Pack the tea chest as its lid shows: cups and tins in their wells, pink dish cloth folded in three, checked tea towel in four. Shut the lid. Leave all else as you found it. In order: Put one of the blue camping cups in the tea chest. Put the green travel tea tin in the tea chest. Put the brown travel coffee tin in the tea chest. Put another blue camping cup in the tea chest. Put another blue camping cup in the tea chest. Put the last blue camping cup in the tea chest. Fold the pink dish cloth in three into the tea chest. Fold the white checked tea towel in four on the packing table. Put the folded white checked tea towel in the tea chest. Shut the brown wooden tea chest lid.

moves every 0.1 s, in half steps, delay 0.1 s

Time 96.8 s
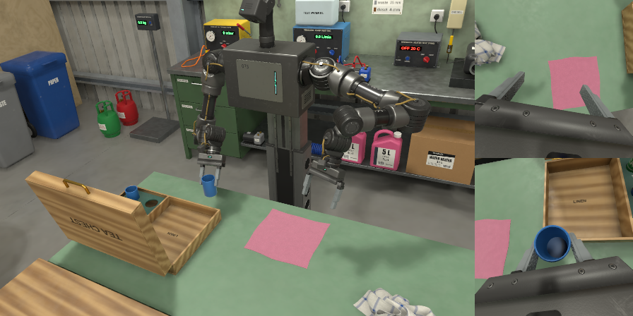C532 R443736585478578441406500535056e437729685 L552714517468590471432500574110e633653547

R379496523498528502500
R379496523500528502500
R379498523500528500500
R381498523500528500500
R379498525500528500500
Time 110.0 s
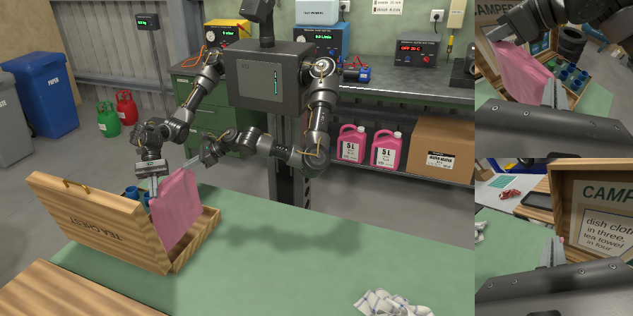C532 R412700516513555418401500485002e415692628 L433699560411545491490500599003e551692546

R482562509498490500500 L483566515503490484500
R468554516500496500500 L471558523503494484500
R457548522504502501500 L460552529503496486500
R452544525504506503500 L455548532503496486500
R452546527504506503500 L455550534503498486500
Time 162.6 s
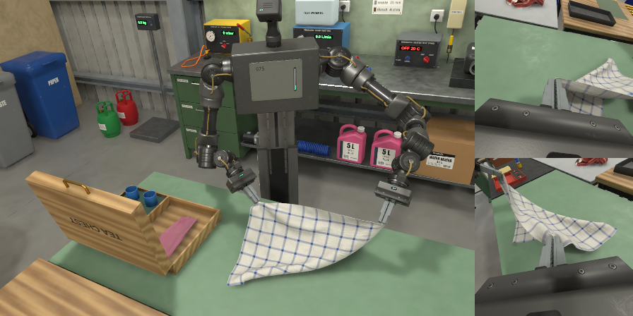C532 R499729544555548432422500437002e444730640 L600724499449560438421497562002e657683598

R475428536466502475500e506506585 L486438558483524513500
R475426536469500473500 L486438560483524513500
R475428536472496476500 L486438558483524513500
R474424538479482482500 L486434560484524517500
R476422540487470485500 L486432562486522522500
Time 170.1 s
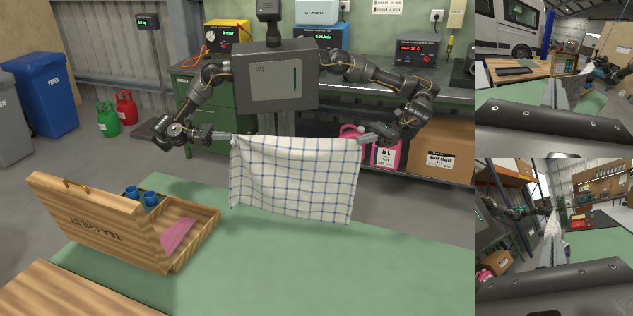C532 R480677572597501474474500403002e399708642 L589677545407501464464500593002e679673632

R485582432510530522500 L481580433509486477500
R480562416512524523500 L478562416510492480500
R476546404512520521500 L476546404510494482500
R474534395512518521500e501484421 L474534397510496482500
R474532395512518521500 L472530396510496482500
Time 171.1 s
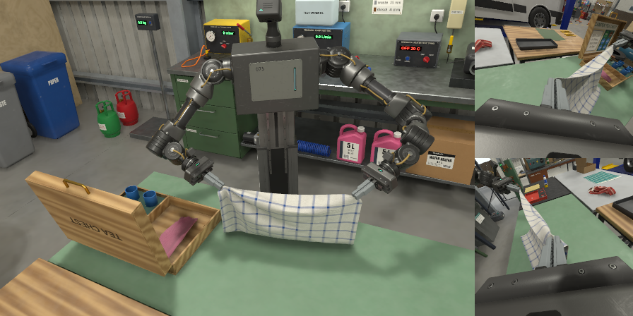C532 R469702524573541446440501420002e403701614 L577702498418537457453500588002e652678588

R479554412515516519500 L477554410510490482500
R481566423514512521500 L481566423509484484500
R485574434516508520500 L485574434511478484500
R485580442516506520500 L487580442511476486500
R489582445517506518500 L489582445509476485500
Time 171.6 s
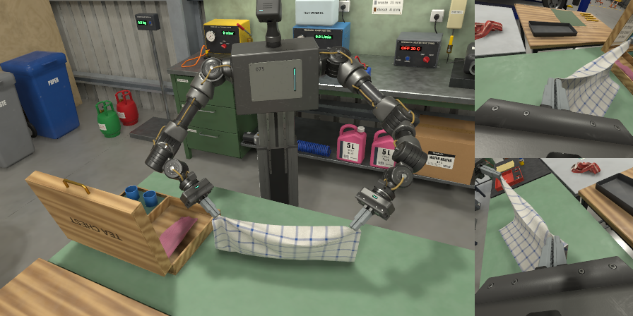C532 R464719505560559446433501426002e410695599 L572718478430552451442499581002e633675573

R487586451516506520500 L490588449509476485500
R490584459516506520500 L490586457509478484500
R496568487509502516500 L495570485504496482500
R505548517502500513500 L503550517496518479500
R510536541498498510500 L510538543492532478500
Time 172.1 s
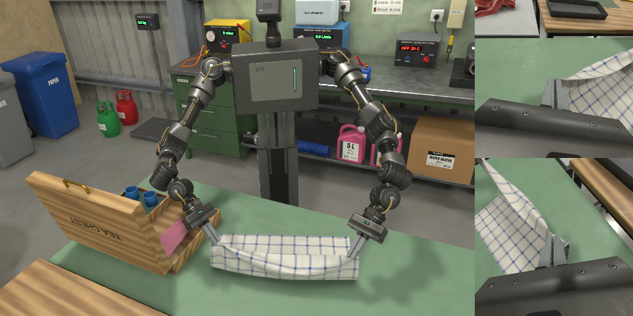C532 R463738498549572451431498427002e417694592 L570737471442564449437505578002e618675567

R515528550496498509500 L512530553492534480500
R516530552496496509500 L513532556494536480500
R514532552496496509500 L512532553494536480500
R513532549496496507500 L510532553494536480500
R513530549496496507500 L510532553494534480500
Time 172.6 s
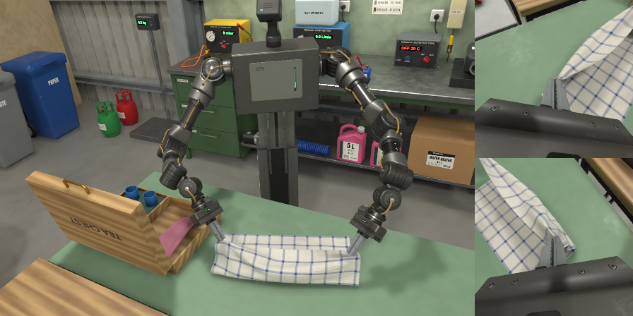C532 R466744510545574450434491426002e414700600 L572744483441571461463518591002e622675569

R512530551498496508500 L511532555492536480500
R514530552498496510500 L513532556492536478500
R513528547496496509500 L512530551492536478500
R512526541496496507500 L510526543494532480500
R507518526 L507516528496522489500
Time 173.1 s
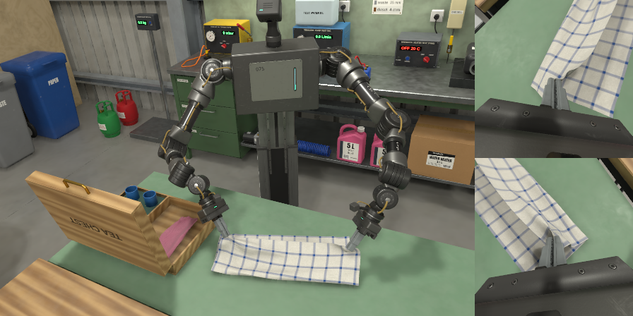C532 R469752523541576450438483424002e412707612 L575753498445580475499529596002e629675571

R504508513500498502500 L504508513
R501502504 L501502504
R501502504e505508505 L502502502e506494499
Re505508505
L500500502
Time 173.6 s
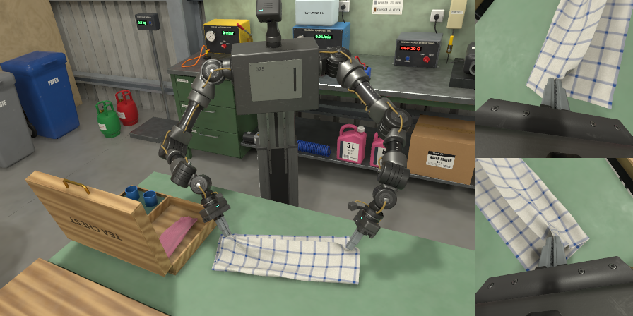C532 R470754525541577450438483423002e412708614 L576754500445580477503530595002e629675571

hold
L500500500
hold
hold
hold
R502498502
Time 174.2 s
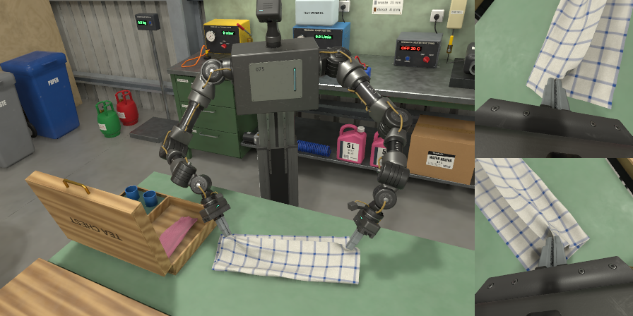C532 R470754525541577450438483423002e412708614 L576754500445580477503530595002e630675571

hold
hold
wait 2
R498508512499496504500 L500510520496506497500
R497518526500490508500 L498520540491512494500
R497524534500488510500 L498526553489516492500
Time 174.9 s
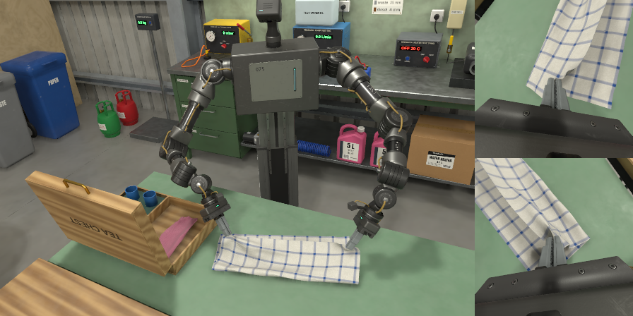C532 R470755526540577451440482422002e411709615 L576755502446581477506531595002e633676574

R497524534502488511500 L499524555489518492500
R495526534502488511500 L498524553491518492500
R494526531502486511500 L498526553491516492500
R496526532500486508500 L497524548491516494500
R496524532500488508500 L498526551489516494500
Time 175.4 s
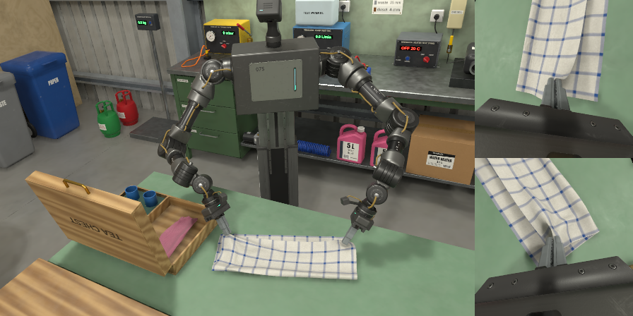C532 R469761535538581456451478416002e409709619 L575762515448583477522538590002e641680580

R497526534500488510500 L498524551489516494500
R496524532502488511500 L498524553491516494500
R496524532502486509500 L498524551491516492500
R496524530502486509500 L498526551491516492500
R498526532500488510500 L498526551489518494500
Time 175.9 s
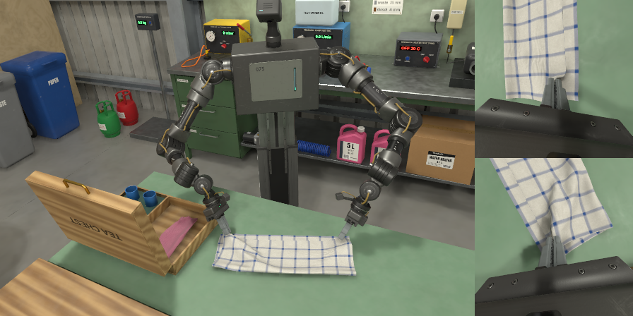C532 R468767542537584461461475411002e408709621 L574767526450584477535543583002e645683585

R496524530500488510500 L498524549491516494500
R498514520 L500514531493510496500
L500506512
R500502502
hold
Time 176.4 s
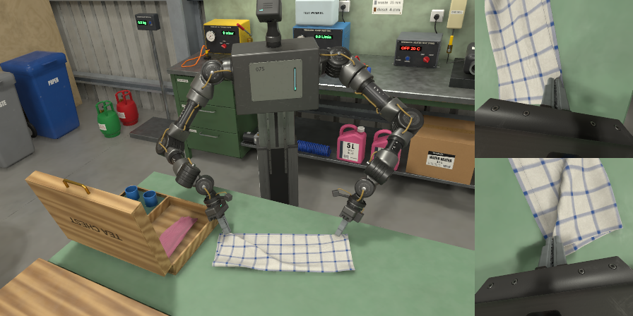C532 R467771548535586463470473408002e407709624 L574772535451584477545547576002e648685590

hold
hold
R500500502500500500522 L500498500500500500522
hold
L500500500
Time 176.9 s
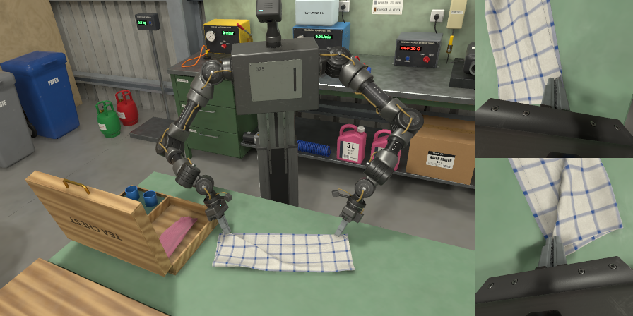C532 R467771548535586464470474408004e407709624 L574772535451584477545547576002e648685590

hold
hold
hold
R500498500 L502500500
R494494499 L506496499
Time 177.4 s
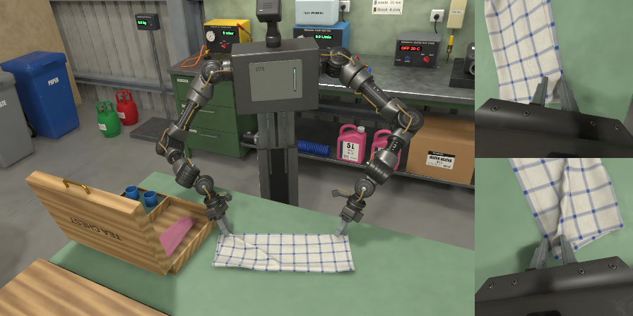C532 R467771548535586464470474408025e407709624 L574772535451584477545547576024e648685590

R488490500 L511492498
R485488501 L515488497
R487482504 L515482499
R489456502 L511456498
R494432499500498500500 L504432499500498500500
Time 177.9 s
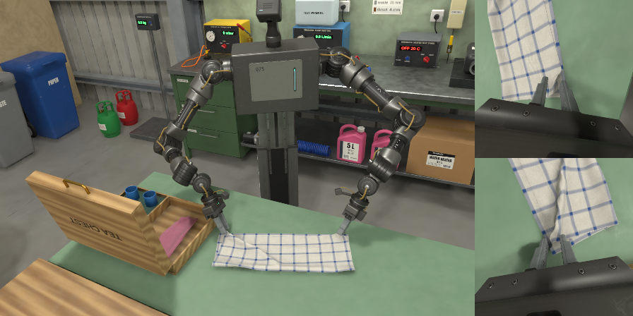C532 R464767548535587464470474408025e404707624 L577767535451584477545547576024e651682590

R506426489499492504500 L490426498502492502500
R522442484498484510500 L475444501505484503500e506476491
R529466475495474515500 L465464499507474507500
R533488470494468519500e525482436 L462484497508468510500
R537502469494466519500e525480434 L460500498508464512500
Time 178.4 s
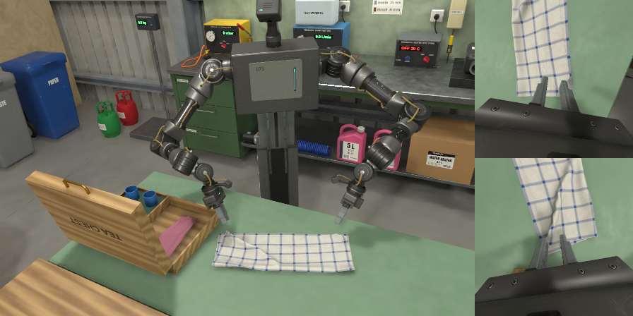C532 R469755544532588466487469406025e405701611 L571755534452583472529546584024e653678589

R537502469494466519500e531482437 L457504500508464512500
R537506469494466519500e538490442 L457506500508464510500
R537506467492464521500e538484442 L455504499508464510500
R537506467492466521500e534476442 L457504500508464510500
R537506467492466519500 L457504500508464512500
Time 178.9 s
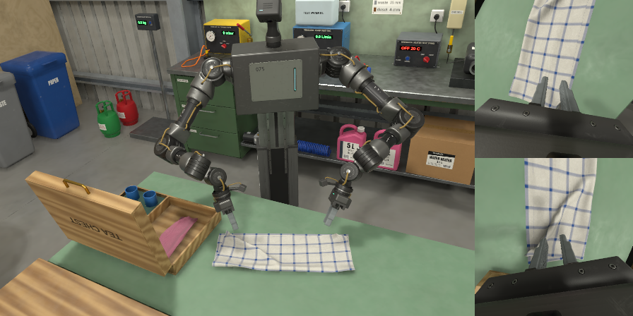C532 R478756535526592469522464409025e414696596 L561756534454581463497540592024e647685589

R537506467494466519500 L458504498508464512500
R537506467494466521500 L457506500508464510500
R537504467492466521500 L457504500508464510500
R537506467492466519500 L457506500508464510500
R537506467492466519500 L457506500508464510500
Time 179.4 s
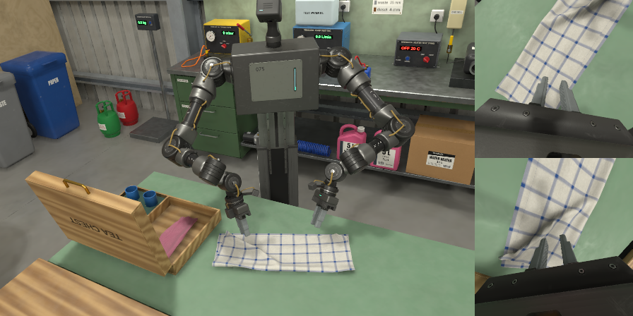C532 R487757528520594471550465421025e424694587 L551757534459580456468533589024e640691588

R537504467492466519500 L457506500506464509500
R537504467492466521500 L459506500506464509500
R537506467494466521500 L459506500508464510500
R537506467494466521500 L457504500508464512500e449524498
R538504465492466519500 L459504500508464512500e447524498
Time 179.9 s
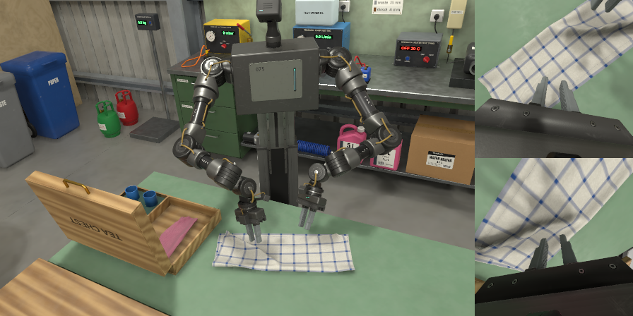C532 R496759519512595470577472443025e437689577 L540759533467580450439523576024e628700588

R538504465492466519500 L459506502508464510500
R537506467492466519500 L459506502508464510500
R538504465492466521500 L457504500508464510500
R538504465492466521500 L459506500508464510500
R538502465492466521500 L457506502508462510500
